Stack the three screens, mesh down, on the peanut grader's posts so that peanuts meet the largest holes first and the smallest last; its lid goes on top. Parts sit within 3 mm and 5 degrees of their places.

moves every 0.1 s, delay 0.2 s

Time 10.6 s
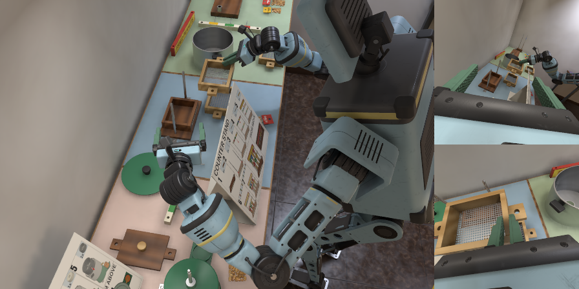C551 R502750556421559514518500598011e605761560 L473707433495513599599492506110e530743345

R464498477e470482492
R472507483e482486496
R482513489e492491500
R490514494e498498501
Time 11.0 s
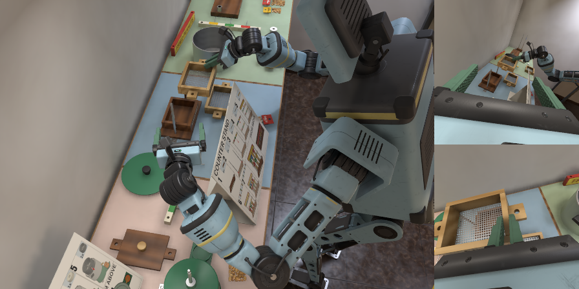C551 R485747545421560515518500598011e592754556 L473707433495513599599492506110e530743344

R496510498
hold
hold
hold
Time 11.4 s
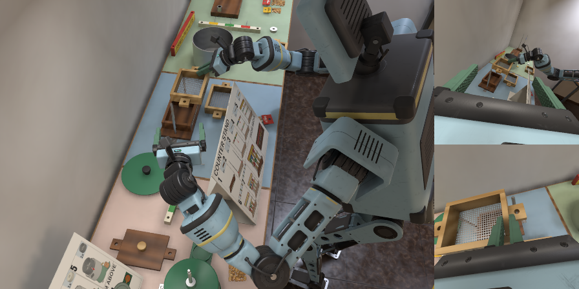C551 R481751543421560514518500598011e591754556 L473707433495513599599492506110e530743344

R492500502
R483500504
R477500504
R476500503e486485496
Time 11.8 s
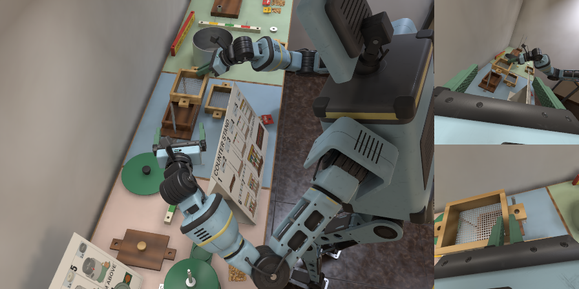C551 R478751543421560514518500598011e589752555 L473707433495513599599492506110e530743344

R481499503e489484500
R486498503e492487502
R493500502
hold
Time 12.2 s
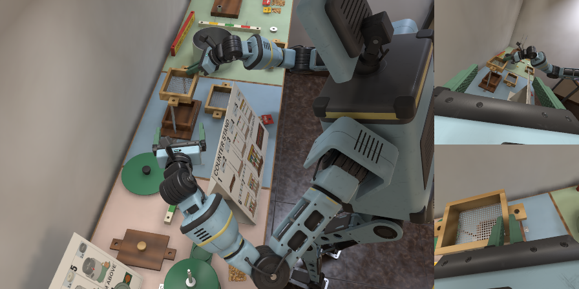C551 R469751545421560514518500598011e583746554 L473707433495513599599492506110e530743345

hold
hold
hold
R500502500
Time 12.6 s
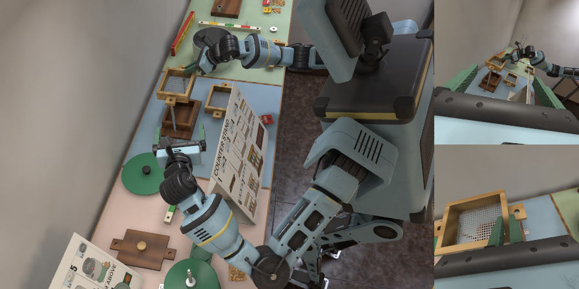C551 R468751545421560514518500598011e583746554 L473707433495513599599492506110e530743344

R500504500
R500505500500499501500
R500505500
R500505500
R500507500
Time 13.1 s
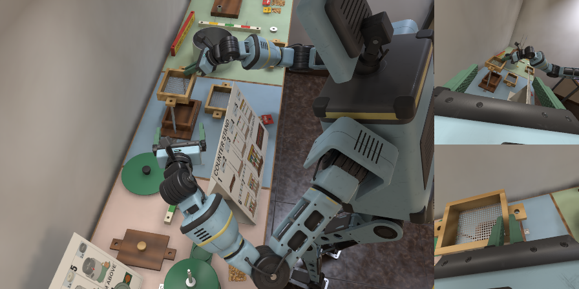C551 R468753545420559513517500599011e584747554 L473707433495513599599492506110e530743344

hold
hold
hold
hold
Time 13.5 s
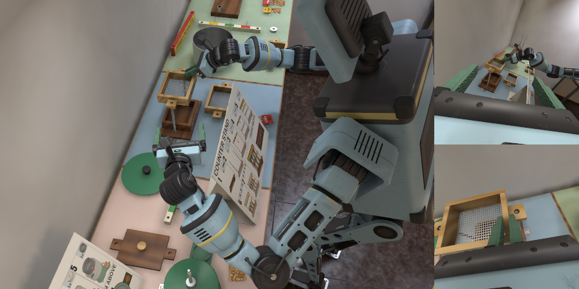C551 R468755545421559513517500599011e584747554 L473707433495513599599492506110e530743344

hold
R500498501
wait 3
R500510501
R500522501
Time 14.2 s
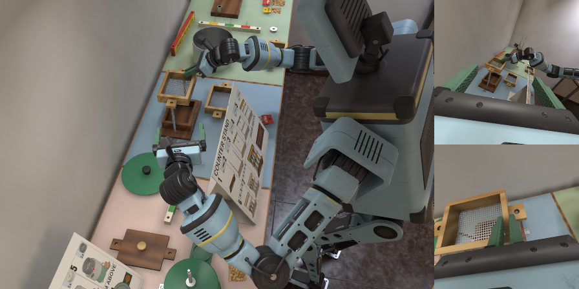C551 R468755545421559513517500599011e584747554 L473707433495513599599492506110e530743344

R501534501
R501535501
R501537501
R501535500
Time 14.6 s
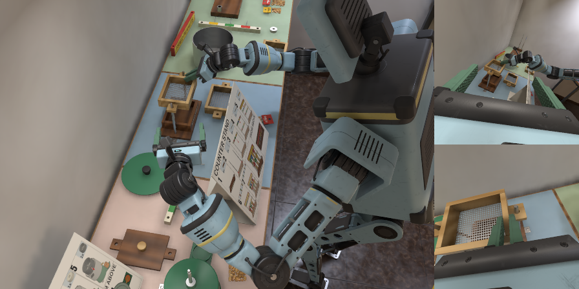C551 R468765545420559513517501599011e586752552 L473707433495513599599492506110e530743344

R501530500
R501524500
R501517501
R502512501
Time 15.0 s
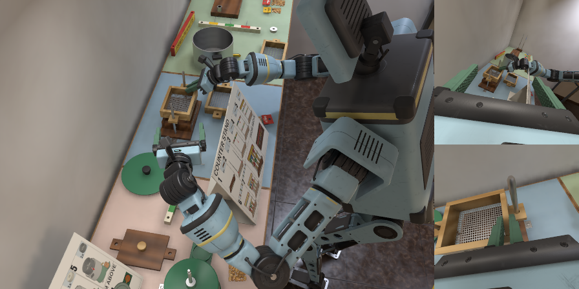C551 R468778545420559513517500599011e588756550 L473707433495513599599492506110e530743345

R501506501500500499500
hold
hold
hold
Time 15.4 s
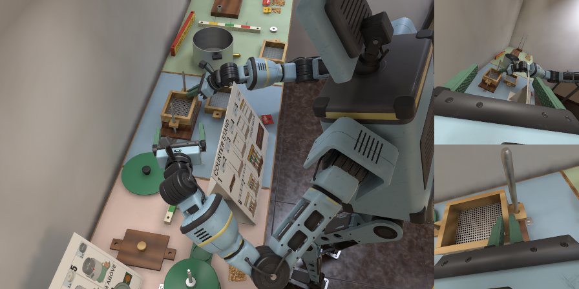C551 R468783545421559513517501599011e588757549 L473707433495513599599492506110e530743344

R501501501501500500521
hold
hold
hold
